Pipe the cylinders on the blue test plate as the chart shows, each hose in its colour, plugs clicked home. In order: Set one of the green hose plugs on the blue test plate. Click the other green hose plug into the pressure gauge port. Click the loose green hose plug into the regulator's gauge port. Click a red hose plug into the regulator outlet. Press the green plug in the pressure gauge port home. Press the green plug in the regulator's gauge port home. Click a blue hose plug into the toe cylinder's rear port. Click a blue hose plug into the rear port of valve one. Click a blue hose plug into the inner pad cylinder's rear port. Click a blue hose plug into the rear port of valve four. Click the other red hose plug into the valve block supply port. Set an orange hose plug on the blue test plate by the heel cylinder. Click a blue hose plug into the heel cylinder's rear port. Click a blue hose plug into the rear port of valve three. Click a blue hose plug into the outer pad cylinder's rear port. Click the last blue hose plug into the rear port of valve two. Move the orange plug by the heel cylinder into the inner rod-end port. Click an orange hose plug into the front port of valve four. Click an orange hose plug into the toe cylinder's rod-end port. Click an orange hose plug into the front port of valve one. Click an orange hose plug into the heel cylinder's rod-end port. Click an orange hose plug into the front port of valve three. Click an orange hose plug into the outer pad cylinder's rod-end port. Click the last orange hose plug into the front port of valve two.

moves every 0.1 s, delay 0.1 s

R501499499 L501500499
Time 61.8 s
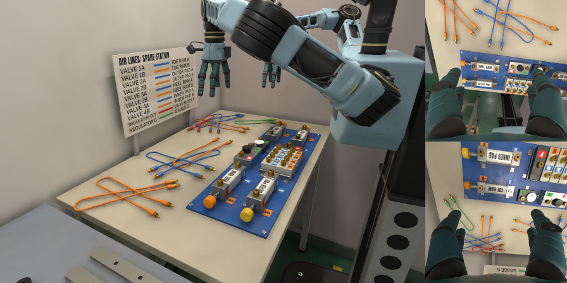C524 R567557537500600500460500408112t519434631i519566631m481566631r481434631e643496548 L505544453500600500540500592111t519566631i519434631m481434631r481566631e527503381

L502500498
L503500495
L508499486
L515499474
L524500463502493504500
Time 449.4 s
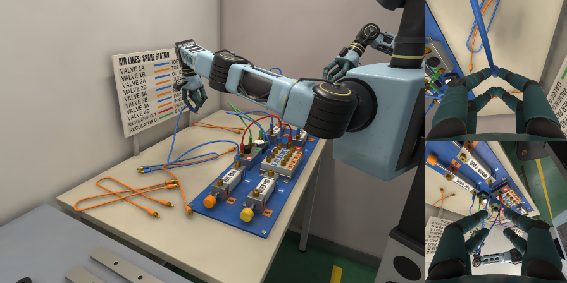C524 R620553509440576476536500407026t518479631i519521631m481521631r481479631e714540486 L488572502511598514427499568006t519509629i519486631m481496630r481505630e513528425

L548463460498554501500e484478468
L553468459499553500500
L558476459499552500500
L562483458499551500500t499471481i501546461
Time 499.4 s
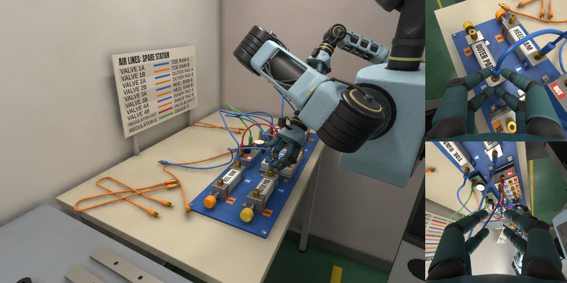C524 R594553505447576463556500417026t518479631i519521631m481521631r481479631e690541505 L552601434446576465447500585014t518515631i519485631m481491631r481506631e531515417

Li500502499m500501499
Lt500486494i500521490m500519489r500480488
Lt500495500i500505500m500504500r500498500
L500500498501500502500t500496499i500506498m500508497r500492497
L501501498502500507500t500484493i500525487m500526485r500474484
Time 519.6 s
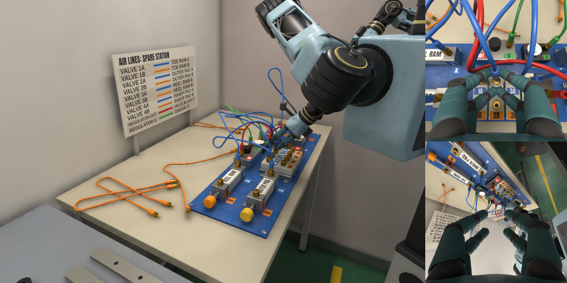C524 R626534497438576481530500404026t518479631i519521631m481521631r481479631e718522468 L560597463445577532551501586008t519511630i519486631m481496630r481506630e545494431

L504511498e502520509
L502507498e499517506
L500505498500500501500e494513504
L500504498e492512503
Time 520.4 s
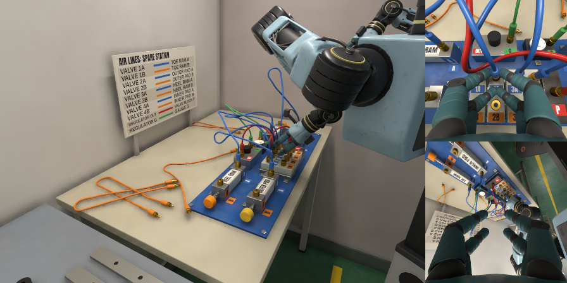C524 R626534497438576481530500404026t518479631i519521631m481521631r481479631e718522468 L561602462441575532551503586009t519511630i519486631m481496630r481506630e544504435

hold
Lt500485493i500526487m500524485r500476485
Lt500482490i500530482m500528480r500472481
Lt500479488i500534478m500532475r500468476
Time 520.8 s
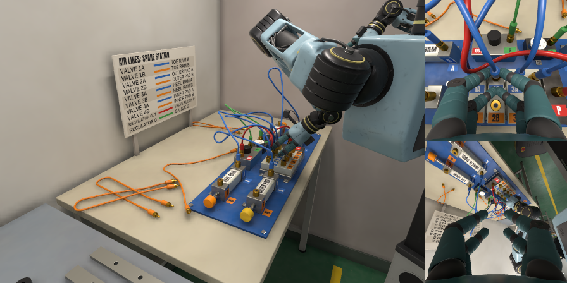C524 R627534497438576481530500404026t518479631i519521631m481521631r481479631e718522468 L561603462441574532551503586008t519511630i519486631m481496630r481506630e542506435

Lt500476486i500538474m500535471r500465472
Lt500472483i500543467m500540464r500460465
L500503499t499471481i500544464m500541461r500459462
L500504499
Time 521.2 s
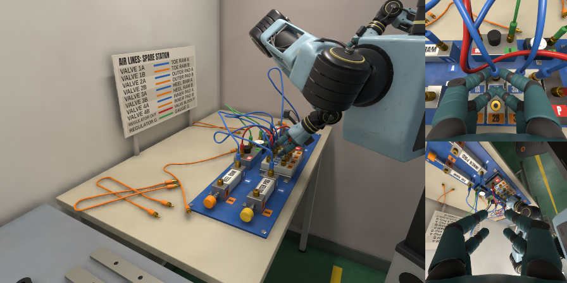C524 R626534497438576481530500404026t518479631i519521631m481521631r481479631e718522468 L561603462441574532551503586007t519510629i519486630m481496630r481506630e542506435

L500505499
L499505499
hold
hold
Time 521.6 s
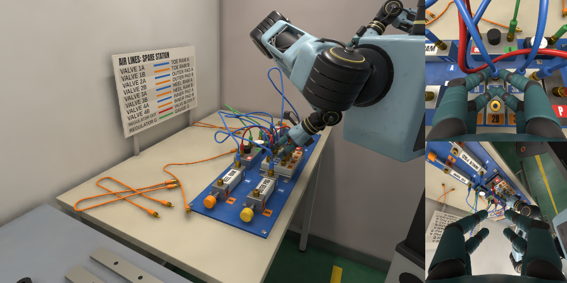C524 R627534497438576481530500404026t518479631i519521631m481521631r481479631e718522468 L561604462441574532551503586007t518510629i519486630m481496630r481505630e543507436

hold
L499501498t500472482i500544465r500460463
L499500498t500478488i500537475m500533473r500467474
Lt500494497i500517492m500510492r500489492
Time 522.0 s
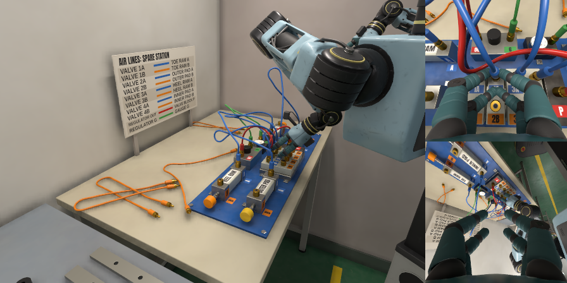C524 R627534497438576481530500404026t518479631i519521631m481521631r481479631e718522468 L561604462441574532551503586007t518510629i519486631m481497630r481506630e543507436

L499499498500500499500t500507502i500499500m500489501r500509501
L499496498501500497500t500509502i500495500m500485501r500513501
L499493498501500495500t500509502i500495501
L499493498t500505501i500495501r500508501
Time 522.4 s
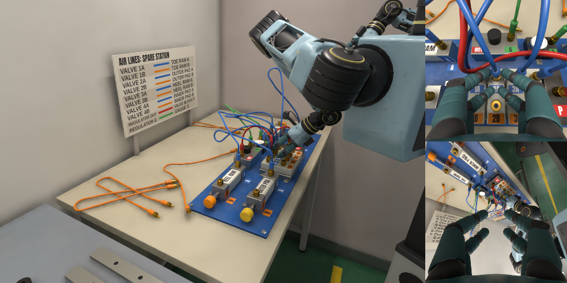C524 R626534497438576481530500404026t518479631i519521631m481521631r481479631e718522468 L561604462442575532551502586016t518517631i519484631m481487631r481513630e542506435

Lt500501500
Lt500499500i500497500m500499500
Li500497500
hold
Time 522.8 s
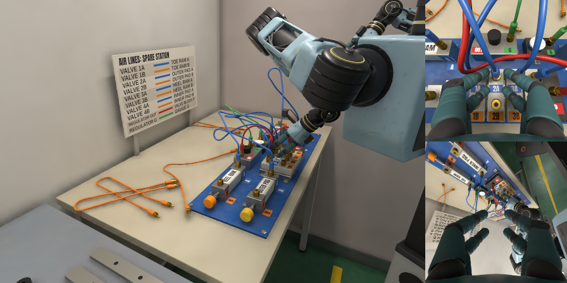C524 R627534497438576481530500404026t518479631i519521631m481521631r481479631e718522468 L561602462445577533551500586021t518519631i519482631m481481631r481518631e540505434

hold
hold
hold
L499500498i500498501
L498500498
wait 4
L500500499501500499500
hold
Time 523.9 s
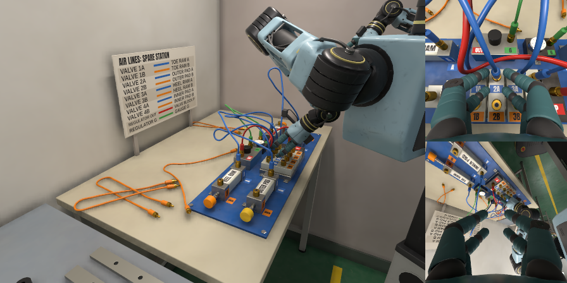C524 R627534497438576481530500404026t518479631i519521631m481521631r481479631e718522468 L561602462444576532551500586021t518519631i519482631m481481631r481518631e540504434

hold
hold
L499500498500500500500t500495500i500504500m500505500r500495500
L498501498i500505500
Lt500495500i500505500m500505500
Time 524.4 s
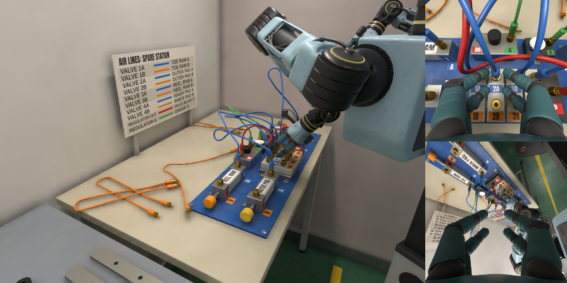C524 R626534497438576481530500404026t518479631i519521631m481521631r481479631e718522468 L561602462445577533551500586020t518518631i519482631m481482631r481518631e540504434

Lt500495500i500505500m500505500r500495500
Lt500499500i500502500m500505500r500495500
Li500500499m500505500r500495500
Lt500500499i500500499m500505500r500495500
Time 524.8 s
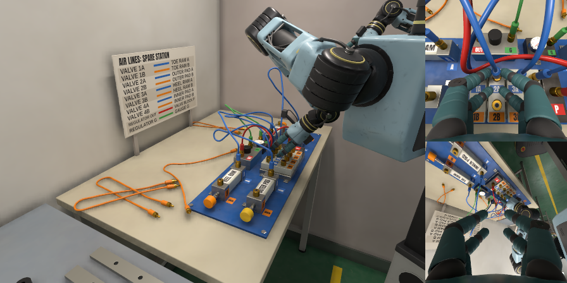C524 R627534497438576481530500404026t518479631i519521631m481521631r481479631e718522468 L561603462445577533551500586012t518514632i519486632m481488631r481512631e540505434

Lm500505500r500495500
Lm500505500r500495500
Lm500505500r500495500
Lm500506500r500494500
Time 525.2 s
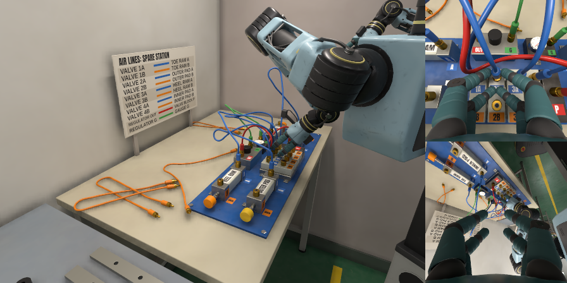C524 R626534497438576481530500404026t518479631i519521631m481521631r481479631e718522468 L561603462445577533551500586013t518514631i519485631m481493632r481507632e540505434

Lm500507499r500494499
Lt500493498i500510497m500512494r500488494
Lt500480491i500529485m500531479r500470479
L499501499499500502500t500470482i500542469m500543461r500457461
L500503500497500505500t500468479i500544464m500545456r500455456
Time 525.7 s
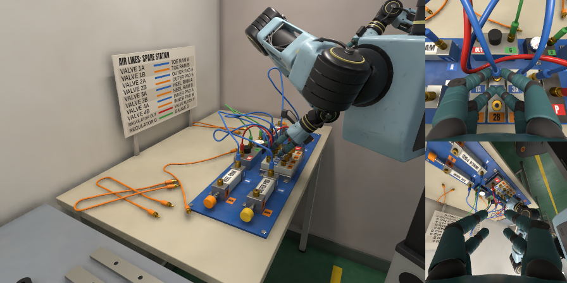C524 R626534497438576481530500404026t518479631i519521631m481521631r481479631e718522468 L561603462445577533551500586009t518513631i519487631m481495632r481505632e540505434

L500505500496500506500m500544456r500456457
L500507499
L500509499
L499509499e500512503
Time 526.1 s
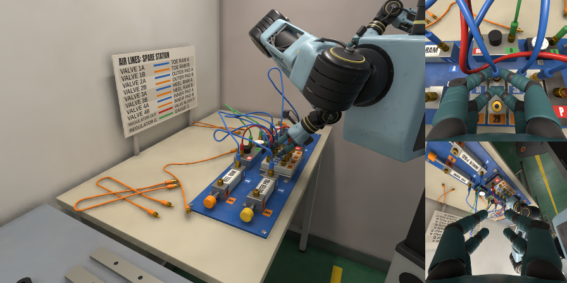C524 R627534497438576481530500404026t518479631i519521631m481521631r481479631e718522468 L561603462440574530550505586007t519511629i519487630m481496632r481505632e542506435

L499510499e495513502
L498510499e491514501
L498510499e494514501
Le494508500
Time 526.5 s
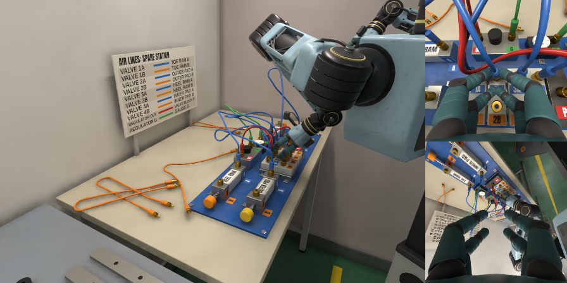C524 R627534497438576481530500404026t518479631i519521631m481521631r481479631e718522468 L561605462440574530550506586007t519511629i519487630m481496632r481505632e542509436

L499505499
L499502499
L499501499
hold
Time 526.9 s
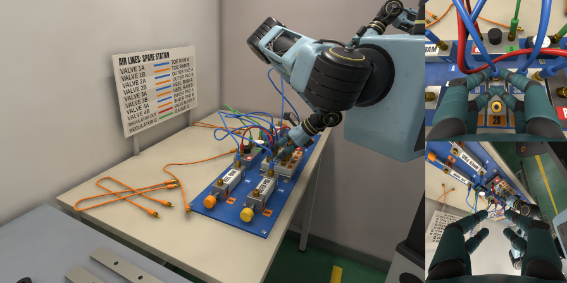C524 R627534497438576481530500404026t518479631i519521631m481521631r481479631e718522468 L561605462439574530550506586007t519511629i519487630m481496632r481505632e541510436

L499501498
hold
hold
hold
L499501499t500473484i500541469m500540463r500460463
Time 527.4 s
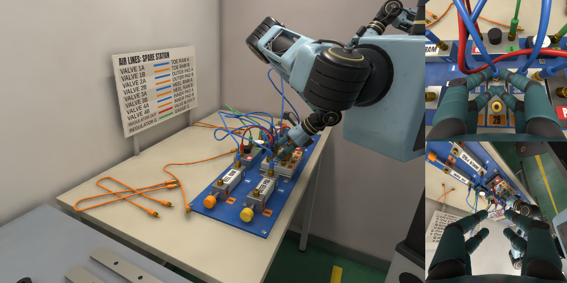C524 R627534497438576481530500404026t518479631i519521631m481521631r481479631e718522468 L561605462440574530550506586007t519511629i519487630m481496632r481505632e540510436

Lt500487493i500525486m500522483r500478483
L499500499t500504500i500501498m500494497r500505497
Lt500510502i500492501m500484500r500516500
L501500498t500510502i500490501
L504499496t500509502i500490501
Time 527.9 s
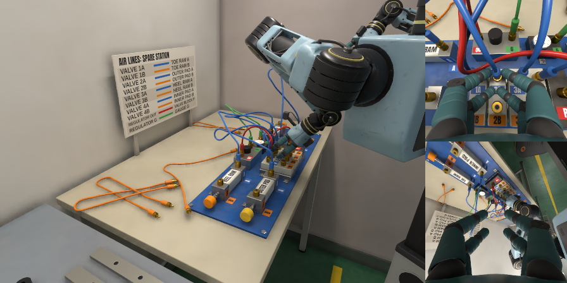C524 R626534497438576481530500404026t518479631i519521631m481521631r481479631e718522468 L560605462440574530550506586015t519517630i519485630m481488630r481512630e540510436

L511494492t500506501i500491501
L520487487i500493501m500497500r500503500
L530470481499500498500t499500500
L536453477498500495500t500498500i500501500
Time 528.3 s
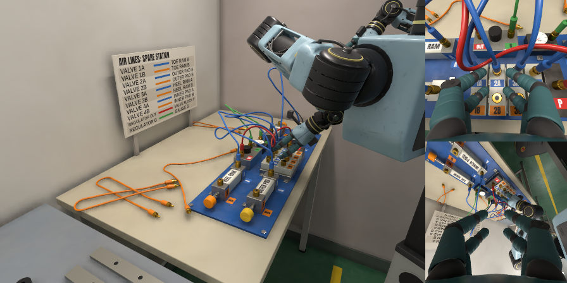C524 R626534497438576481530500404026t518479631i519521631m481521631r481479631e718522468 L565602460441575530551506586031t519523631i519476631m481480631r481520631e541510436

L532436479496500490500i500503500
L523426484494500485500
L512419490492499481500i500503500
L504418495491499480500
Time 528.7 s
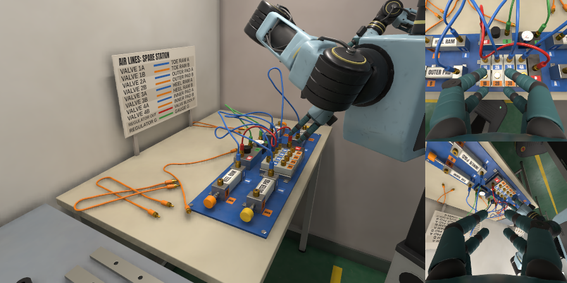C524 R627534497438576481530500404026t518479631i519521631m481521631r481479631e718522468 L575582453450583526551503586027t519521631i519478631m481479631r481521631e538501432

L500423498492499481500
L499432499493499484500
L499448499495499489500
L500464499497499493500
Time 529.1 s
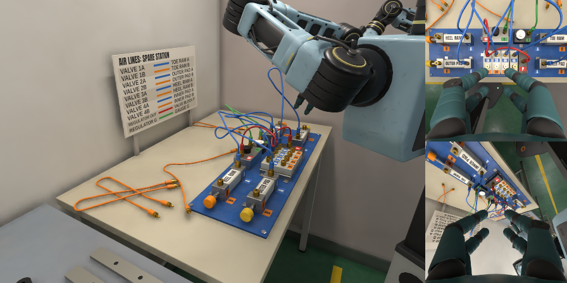C524 R626534497438576481530500404026t518479631i519521631m481521631r481479631e718522468 L576558453469593518551500586026t519521631i519479631m481479631r481521631e523493420

L500480499
hold
hold
hold
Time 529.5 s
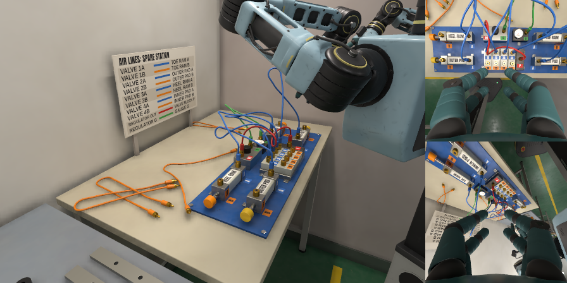C524 R627534497438576481530500404026t518479631i519521631m481521631r481479631e718522468 L577551453472595516550500586026t519521631i519479631m481479631r481521631e520491417

L499499498
hold
R500497498 L499497498
R500491499e500491501 L499491498e500490500
R499482499e500482501 L499482499e500481500
R499473498e499474501 L500473499e501473500
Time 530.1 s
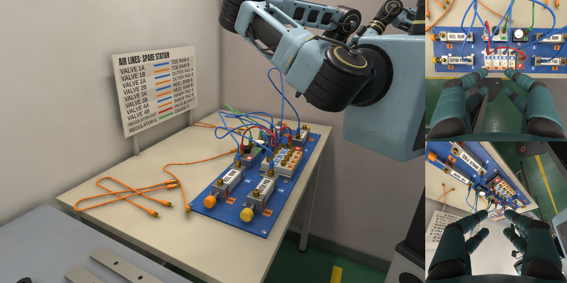C524 R627533497438576481530500404026t518479631i519521631m481521631r481479631e718522468 L576550453472595516550500586026t519521631i519479631m481479631r481521631e520491417

R499467498e498472502 L500468498e501471499
R500468498e498473502 L500469498e500472499
R500470498e499474502 L499470498e500473500
R499475498e500473500 L499474499e500474501
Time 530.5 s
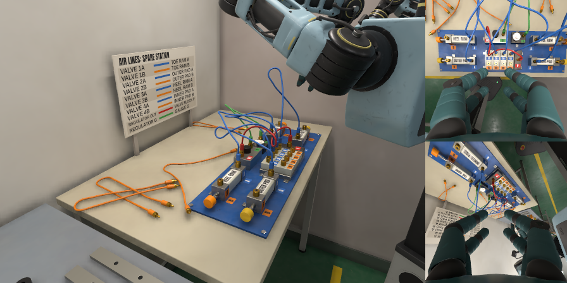C524 R626523497438576481530500405026t518479631i519521631m481521631r481479631e718513469 L576540453472595516550500586026t519521631i519479631m481479631r481521631e520481416

R499481498e501475499 L499481499e500477502
hold
L500496498
hold
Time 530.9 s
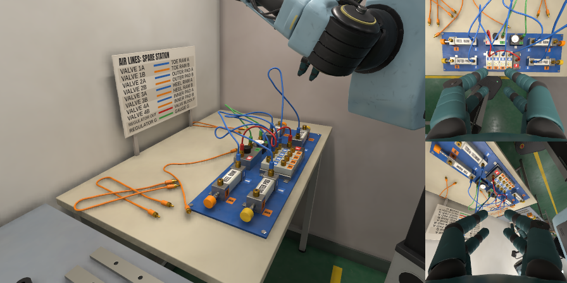C524 R626517497438576481530500404026t518479631i519521631m481521631r481479631e718505468 L576534453472595516550500586026t519521631i519479631m481479631r481521631e520474417

hold
hold
L493500495500501499500
L485501491499502498500
L471504483497504495500
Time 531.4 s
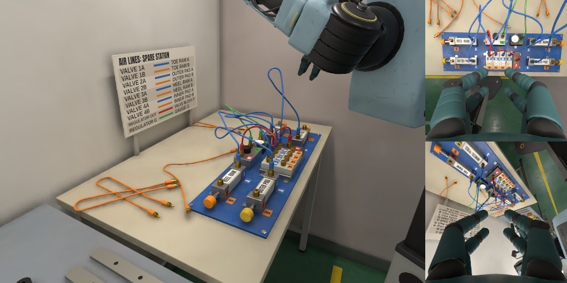C524 R627517497438576481530500404026t518479631i519521631m481521631r481479631e718505468 L576534453473595516551500586026t519521631i519479631m481479631r481521631e520473416

L456506476495505493500
L441508468493507489500
L431509462491509487500
R499499498 L426510459488511485500
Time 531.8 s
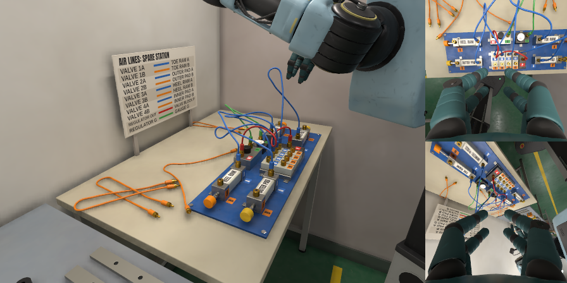C524 R627517497438576481530500404026t518479631i519521631m481521631r481479631e718505468 L564535447481597514555499583026t519521631i519479631m481479631r481521631e506479404

L424511458487512485500
L424511459485513484500
L424511460484514484500
L424511461483514484500
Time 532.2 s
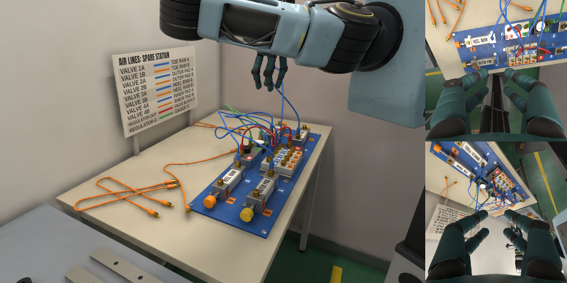C524 R626516497438576481530500404026t518479631i519521631m481521631r481479631e719505468 L540539433500600502566499575026t519521631i519479631m481479631r481521631e492494374

L424511462482515485500
L424512463481515485500
L426513463480515486500
Re499501501 L432518466480514487500e500498500
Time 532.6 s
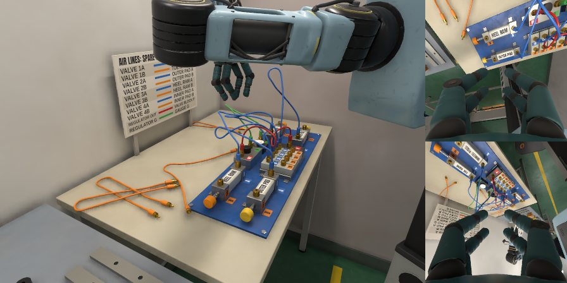C524 R626516497438576481530500404026t518479631i519521631m481521631r481479631e718505468 L515542421517597481577499564026t519521631i519479631m481479631r481521631e493503357

Re499502501 L438524470481514489500e499488509
L446536474481513490500e498485519
Re500499500 L453550479481513491500e497490533
L464563484480513492500
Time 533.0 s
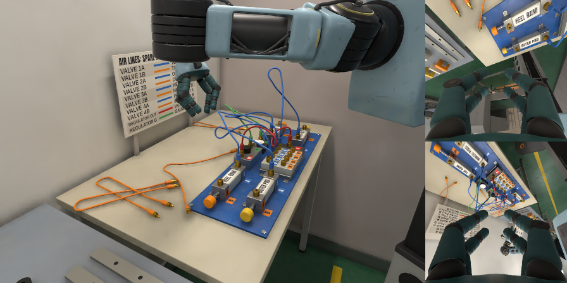C524 R626516497438576481530500404026t518479631i519521631m481521631r481479631e718505468 L494550411527587458586498551026t519521631i519479631m481479631r481521631e492501358

L475573491480514493500
L486580496481514494500
L492583499483513495500
L496581500486511496500
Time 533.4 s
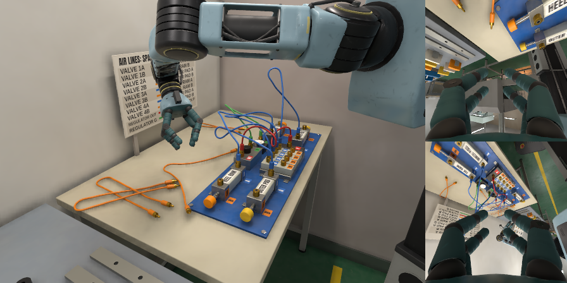C524 R626516497438576481530500404026t518479631i519521631m481521631r481479631e718504468 L484572406528571435592499539026t519521631i519479631m481479631r481521631e491503375

L498574500489509497500
L499560499
L500544499
L500527499500502501500
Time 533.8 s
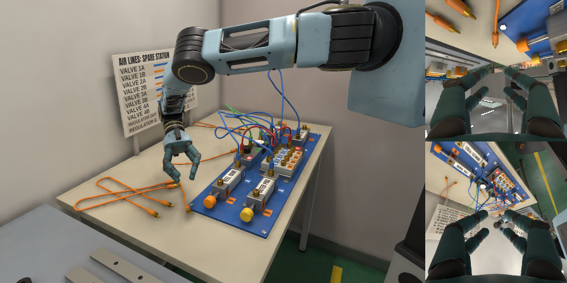C524 R626516497438576481530500404026t518479631i519521631m481521631r481479631e719504468 L483597406524558423596499530026t519521631i519479631m481479631r481521631e496517394

hold
hold
hold
hold
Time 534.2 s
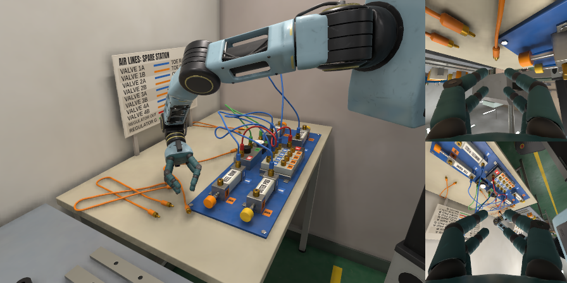C524 R626516497438576481530500404026t518479631i519521631m481521631r481479631e719504468 L483603406523558422596500528026t519521631i519479631m481479631r481521631e498522397

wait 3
L501499500
L502499500
hold
hold
